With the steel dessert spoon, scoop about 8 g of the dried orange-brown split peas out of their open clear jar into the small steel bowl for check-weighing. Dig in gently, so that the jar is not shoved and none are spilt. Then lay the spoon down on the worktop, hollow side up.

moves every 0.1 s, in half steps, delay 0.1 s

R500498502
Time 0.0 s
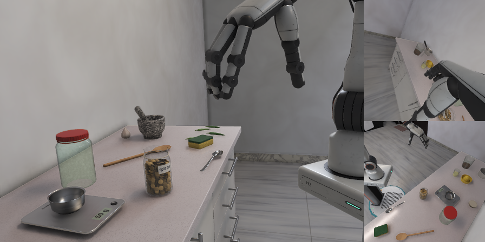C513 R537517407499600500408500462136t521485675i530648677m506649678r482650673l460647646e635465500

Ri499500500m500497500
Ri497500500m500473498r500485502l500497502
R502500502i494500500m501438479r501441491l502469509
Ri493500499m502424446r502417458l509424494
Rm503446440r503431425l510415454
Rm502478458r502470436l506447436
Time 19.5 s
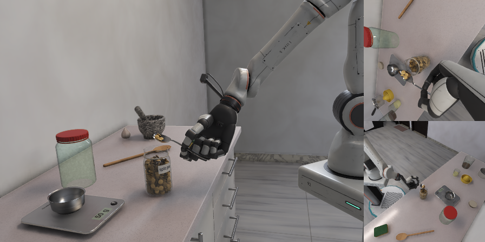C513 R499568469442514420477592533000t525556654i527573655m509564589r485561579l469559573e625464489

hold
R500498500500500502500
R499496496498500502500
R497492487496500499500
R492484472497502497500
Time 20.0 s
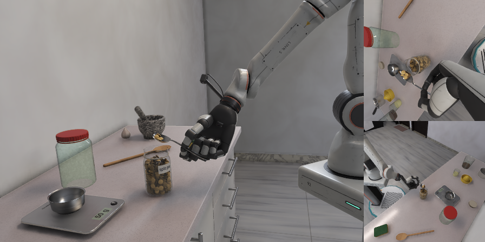C513 R498568469441513420477592532000t525556654i527573655m509564589r485561579l469559573e625464490

R485478456495502497500
R474474443493504496500
R459474434493506496500
R447478431495506497500
R435484433497508497500
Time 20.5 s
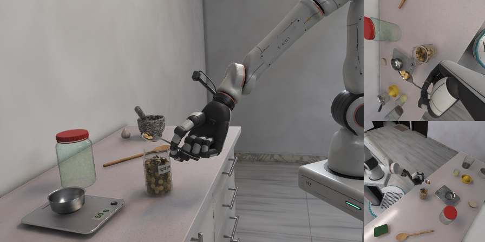C513 R490561454439510422481594527000t525556654i527573655m509564589r485561579l469559573e624464489

R427492439497508495500
R424500446497508495500
R418506455497510495500
R416514463495510495500
R417518469495510493500
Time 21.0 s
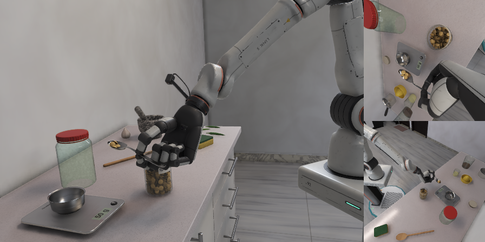C513 R469561440433511426487596526000t525556654i527573655m509564589r485561579l469559573e608466487

R417522476495510493500
R420522482494510490500
R428528490492508488500
R437530498490506488500
R447532509490506488500
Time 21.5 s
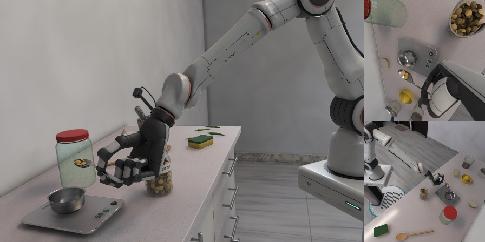C513 R447568434429513431498598520000t525556654i527573655m509564589r485561579l469559573e586473483

R456528515487506485500
R466524513483506482500
R476514507480508479500
R484504500478510477500
R488496497477512474500
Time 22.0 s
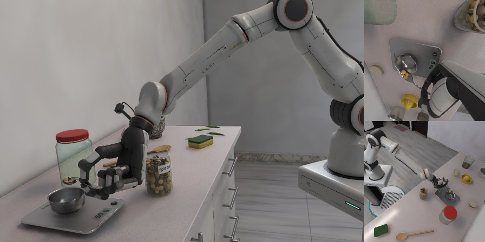C513 R437575436427514434515599504000t525556654i527573655m509564589r485561579l469559573e573481483

R490494498477512474500
R490492500475512476500
R487490501475510476500
R487488501473510476500
R487486501472512478500
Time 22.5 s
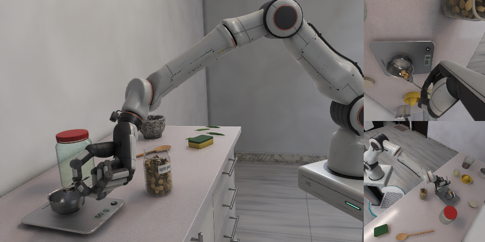C513 R433573436423517439537590479000t525556654i527573655m509564589r485561579l469559573e567486485

R487486505472512479500
R486484507471510481500
R486486509472510479500
R483486511472512479500
R483486513469512481500
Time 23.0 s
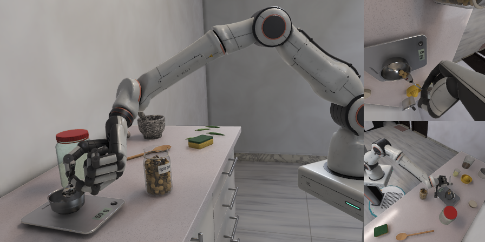C513 R429570438420518443550572452000t525556654i527573655m509564589r485561579l469559573e562491488

R484484515469512483500
R484482519468512485500
R484482519468510485500
R485486521468510485500
R484488525468512485500
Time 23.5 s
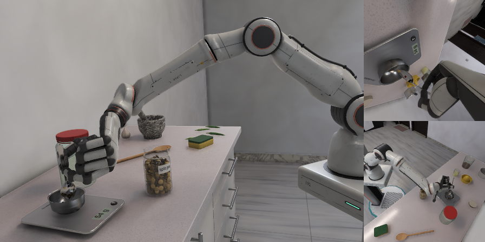C513 R424566442417516447554545428000t525556654i527573655m509564589r485561579l469559573e557497492

R486490526468510485500
R485490530466508486500
R488492528468506489500
R491496525474504490500
R494496517479502493500
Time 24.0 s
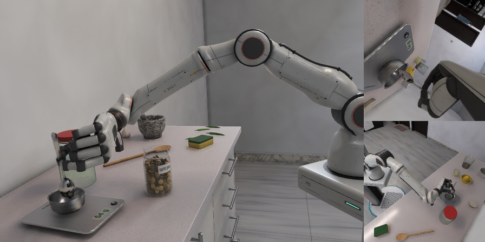C513 R419564450414513450552514415000t525556654i527573655m509564589r485561579l469559573e552504497

R495496511487502495500
R498498508492502498500
hold
R504494499502500502500
R505482495505500503500
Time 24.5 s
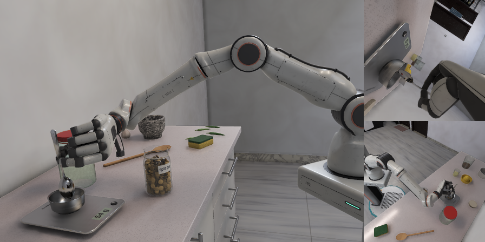C513 R418564452414511450551504414000t525556654i527573655m509564589r485561579l469559573e550507500

R506468489513500505500
R510454482521500507500
R513452480525498509500
R515462479528494512500
R514474481528492512500
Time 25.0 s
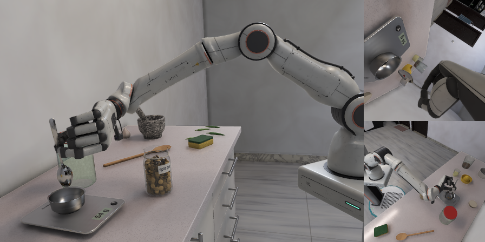C513 R420555449414513451551522417000t525556654i527573655m509564589r485561579l469559573e555500497

R512478482526492512500
R511482486521492509500
R508488490515494505500
R505492495509496504500
R504496499
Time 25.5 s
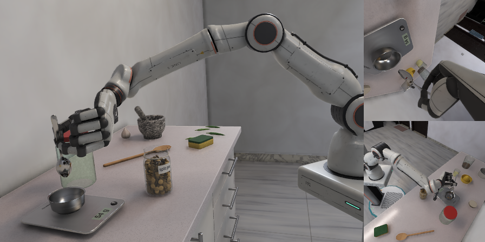C513 R422551445416516448553542427000t525556654i527573655m509564589r485561579l469559573e559494494

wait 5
R504498499
hold
hold
hold
R513488507500498500500
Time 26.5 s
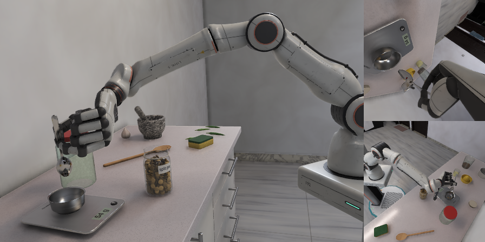C513 R423551444416516448554543427000t525556654i527573655m509564589r485561579l469559573e559494493

R525480516500494500500
R547474531502490500500
R565474539504486501500
R582474547502482500500
R589476550502480498500
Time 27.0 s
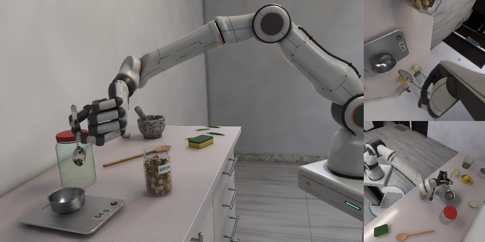C513 R434545451420516441559544432000t525556654i527573655m509564589r485561579l469559573e564489496

R593478553500480498500
R596476550498480498500
R596476548497482495500
R596474548495482495500
R595474545495484497500
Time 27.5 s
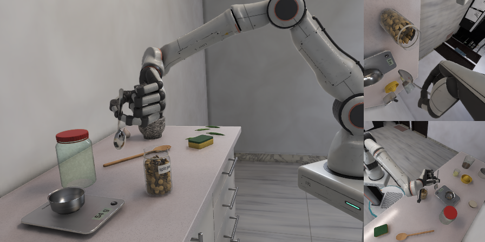C513 R460540464431516430569542441000t525556654i527573655m509564589r485561579l469559573e577479501

R595476543493484496500
R588486538493486496500
R571502530491490494500
R544520522490492492500
R515532516488494489500
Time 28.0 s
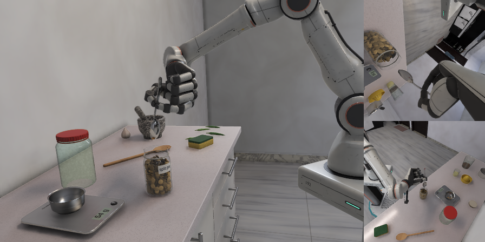C513 R483537473438513422576536445000t525556654i527573655m509564589r485561579l469559573e587474504

R495538513485496484500
R489536514485498482500
R490534510487500485500
R492534507490500490500
R495534505495500495500
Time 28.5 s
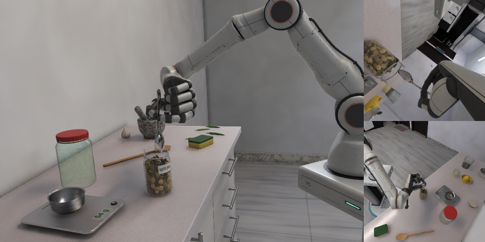C513 R481547477441511420581518443000t525556654i527573655m509564589r485561579l469559573e578480509

R497534505498500498500
R500528502500500502500
R502522500503500505500
R504520499507500508500
R504520499508500508500
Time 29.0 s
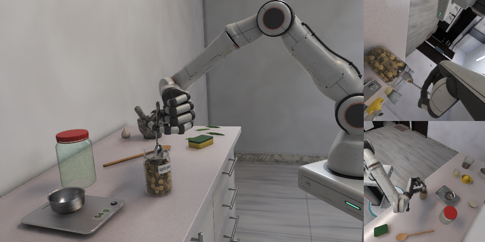C513 R480555478442510419581518444000t525556654i527573655m509564589r485561579l469559573e573484512

R505520497510500510500
R507518495513500515500
R509520496517500518500
R510520494517500518500
R510516494517500518500
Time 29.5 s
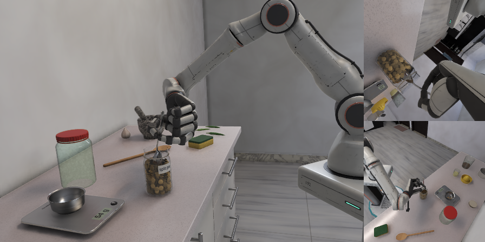C513 R481561477441511420577535447000t525556654i527573655m509564589r485561579l469559573e575482510

R508510493519500518500
R510510494520500519500
R510508492519500518500
R512504492519500518500
R514500491520500519500
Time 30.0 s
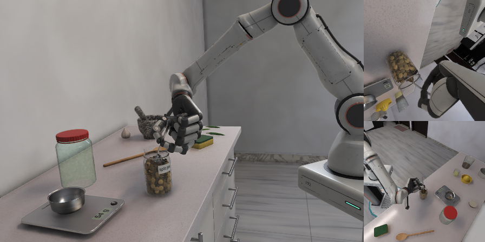C513 R483564475439513422569556455000t525556654i527573655m509564589r485561579l469559573e582477506

R515500489520500519500
R513500488519500518500
R513498488519500518500
R515496489519500518500
R515494489519500518500
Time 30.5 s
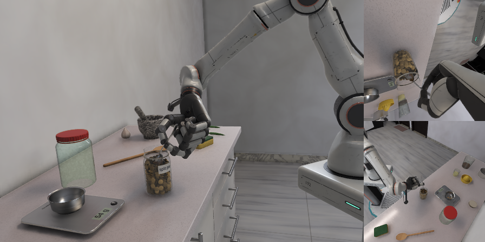C513 R486564472436515425557575467000t526556654i527573655m509564589r485561579l469559573e592471501

R515494489518500520500
R515494489520500521500
R517494487520500519500
R517492487519498518500
R519494490519498518500
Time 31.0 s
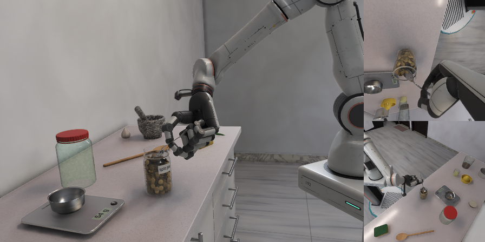C513 R489563469433516427542589482000t526556654i527573655m509564589r485561579l469559573e605467495

R523494491520494521500
R526494491520490523500
R526498495520488523500
R523502499520488523500
R518506502519488525500
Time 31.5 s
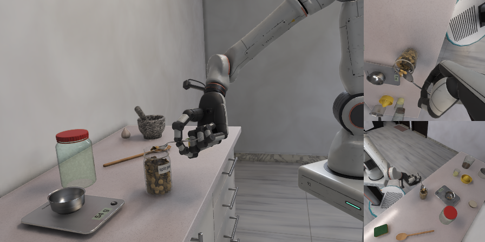C513 R495562467436516425522597501000t526556654i527573655m509564589r485561579l469559573e617464491

R514510503517488524500
R513512507517488526500
R510512508519490527500
R508512510517490526500
R506512510517490526500
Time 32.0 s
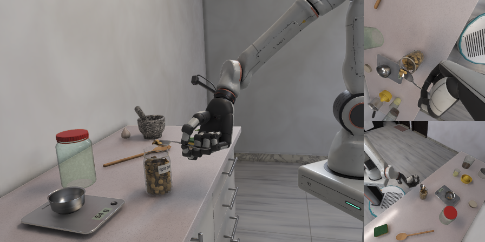C513 R499565468441514420497598519000t526556654i527573655m509564589r485561579l469559573e623464490

R502508509514494528500
R499506506514496528500
R499506506512498521500t502514494i502488493
R499504504508500512500
R500500502503502507500
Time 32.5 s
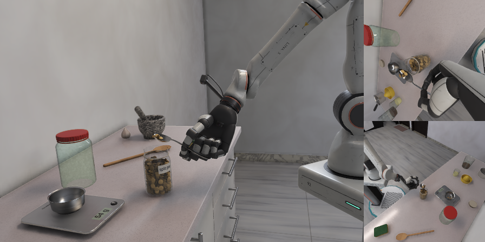C513 R499568470444511418474592530000t526556654i529574656m509564589r485561579l469559573e624464490

R500498500502502502500t502513493i499487492
hold
hold
hold
hold
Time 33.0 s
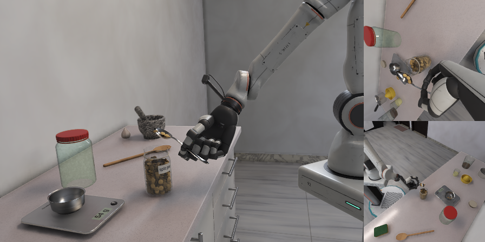C513 R499568470443511419473591532000t525557654i529574656m509564589r485561579l469559573e624464490

R500500500
R498500500
hold
hold
hold
R502496498497500497500
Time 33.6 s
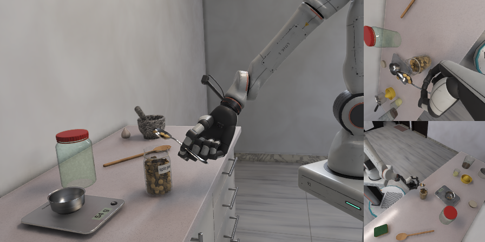C513 R499568470443511419473591532000t525557654i529574656m509564589r485561579l469559573e624464490

R505494497492502490500
R505492495488504481500
R504490491483504474500t504513493
R503486488477506466500
R502482490470508459500
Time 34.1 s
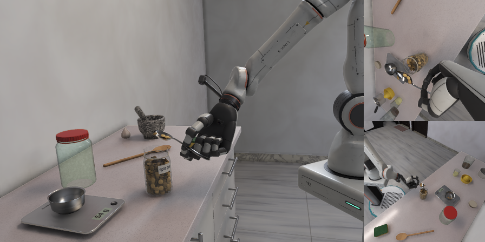C513 R499566468442511420486596524000t525557654i529574656m509564589r485561579l469559573e624464490

R497480493468510452500
R491476494464512449500
R481472492462514449500
R477470493464516451500
R473468500462514451500
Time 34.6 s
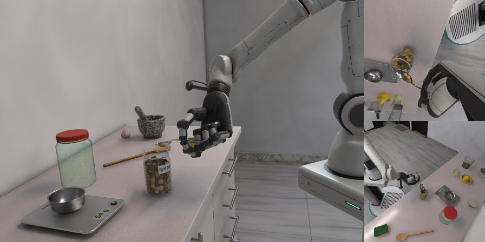C513 R498561466437513424529595492000t526556654i529574656m509564589r485561579l469559573e617464492

R472464506459512452500
R470464514457508454500
R471466518456504456500
R468468524455502455500
R467472528455500455500
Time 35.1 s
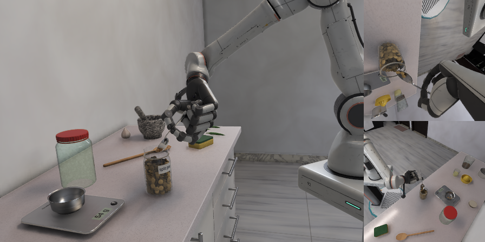C513 R490552469435515426564563457000t526556654i529574656m509564589r485561579l469559573e599468498

R467480530456498458500
R470490526461500463500
R474500523468500470500
R480508518473500476500
R487520512483500486500
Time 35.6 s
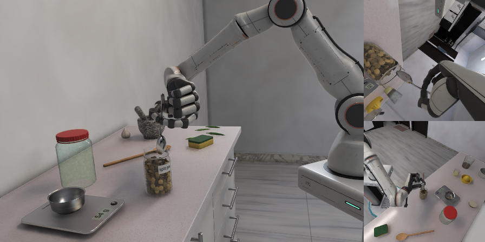C513 R483548475440512421580517442000t526556654i529574656m509564589r485561579l469559573e579480509

R492526507491500494500
R497526503498502502500
R500524502503502507500
R504520501506500510500
R504520499508500510500
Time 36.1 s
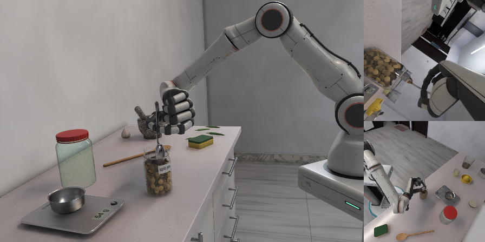C513 R480554477441509420580508441000t526556654i529574656m509564589r485561579l469559573e572486512

R505520497510500512500
R505518495513500515500
R507520495517500518500
R510520494518500520500
R510518494518498520500
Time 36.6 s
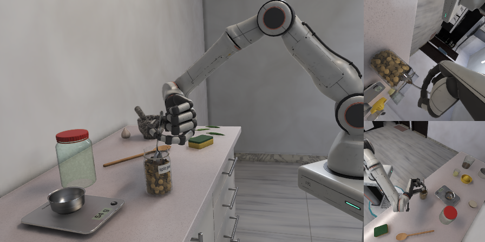C513 R481560477440510421579525443000t526556654i529574656m509564589r485561579l469559573e574484511

R510514494518498520500
R510512494519500518500
R510508492520500519500
R512506490520500519500
R512502490520500519500
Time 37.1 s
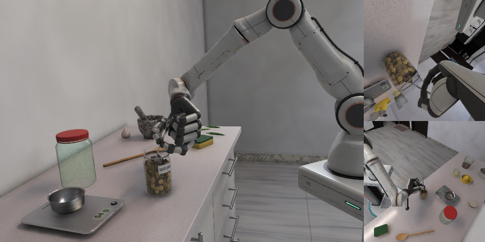C513 R483564475439511422572548450000t526556654i529574656m509564589r485561579l469559573e580479507

R514500491520500521500t504514493
R515498489518500520500
R515498489519500518500
R515494489519500518500
R515494489519500518500
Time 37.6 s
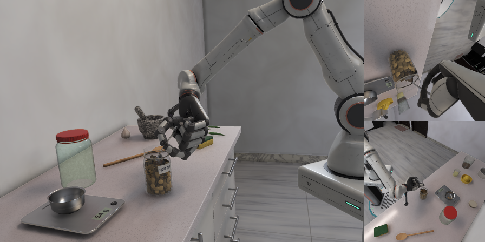C513 R486565472436513424561568460000t527556654i529574656m509564589r485561579l469559573e590473502

R515494489519500518500
R515492489519500518500
R515490489519500518500
R517490487520500521500
R519492486520500521500
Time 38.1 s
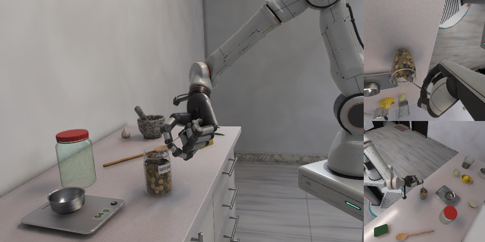C513 R489563469434514426547584473000t527556654i529574656m509564589r485561579l469559573e602467497

R523492489518496520500
R526492491520492521500
R526496495520488523500
R523502497519488525500
R518508502519488525500
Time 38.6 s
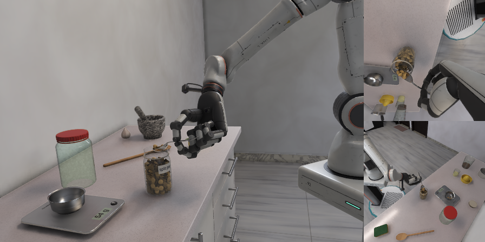C513 R495562466435514425529595492000t527556654i529574656m509564589r485561579l469559573e615465492

R516510503519488525500
R513512505519488527500
R511512506518488529500
R510512510519490527500
R508512512517490526500
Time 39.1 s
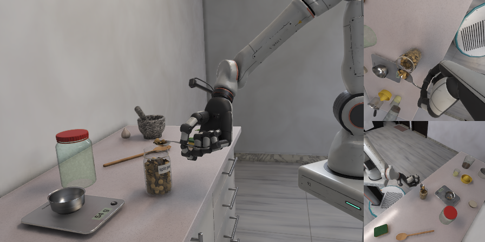C513 R499565467441512420504599512000t527556654i529574656m509564589r485561579l469559573e621464491

R502510511516492528500
R498508508514496528500
R499506504512498521500
R500504502507500514500
R500500502503502507500
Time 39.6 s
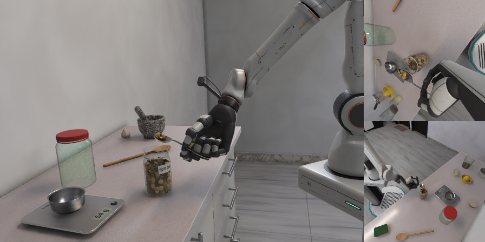C513 R500567469445510417479595525000t527556654i529574656m509564589r485561579l469559573e622464490

R500500500502502502500
hold
hold
R502498500
hold
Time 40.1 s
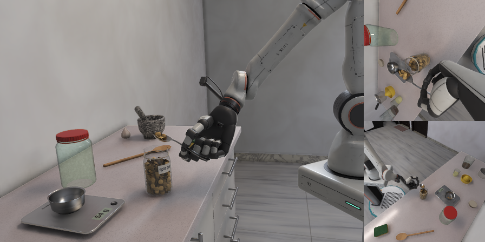C513 R499568469444509418477593527000t527556654i529574656m509564589r485561579l469559573e622464490

hold
hold
hold
hold
R500498500497500495500
